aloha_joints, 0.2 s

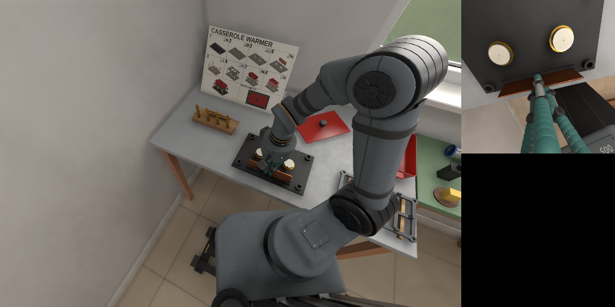R joints 66 -97 18 135 -5 32 20, 338 -5 853, -3 1 -100, 1 -100 -1, 8. Torso joints 700. Base. Head -4 58. Camera 9 164 1519, 53 -4 -85, -7 -100 0
[1.150, -1.699, 0.315, 2.356, -0.096, 0.565, 0.356, 0.06, 0.700, 0.000, 0.000, 0.000, -0.071, 1.013]

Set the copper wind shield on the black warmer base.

[1.149, -1.700, 0.314, 2.356, -0.096, 0.565, 0.359, 0.19, 0.700, 0.000, 0.000, 0.000, -0.072, 1.013]
